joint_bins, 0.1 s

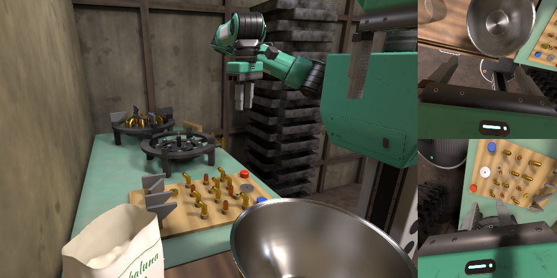R joints 121 42 -99 118 -64 91 -38, 456 -154 289, -1 -1 -100, 92 38 -1, 33. L joints 137 51 -112 105 122 -98 50, 507 278 377, 0 0 -100, 0 -100 0, 110. Torso joints 572. Base. Camera 828 445 420, -38 -87 -32, -92 40 0

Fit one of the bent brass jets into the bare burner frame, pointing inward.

128 128 122 127 125 123 158 78 128 128 128 129 128 129 128 255 129 128 128 128
